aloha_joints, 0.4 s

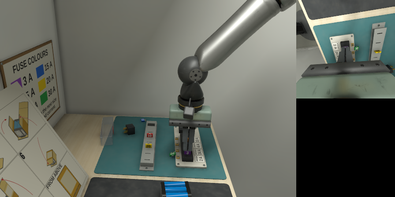R joints 32 35 28 106 -22 45 -80, 531 -96 46, 0 0 -100, 100 -4 0, 3. Torso joints 512. Camera 603 585 464, 6 -93 -37, -100 -7 1
[0.564, 0.609, 0.481, 1.852, -0.387, 0.779, -1.404, 0.03, 0.512]

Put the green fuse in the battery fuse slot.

[0.433, 0.639, 0.329, 1.710, -0.266, 0.913, -0.925, 0.22, 0.512]
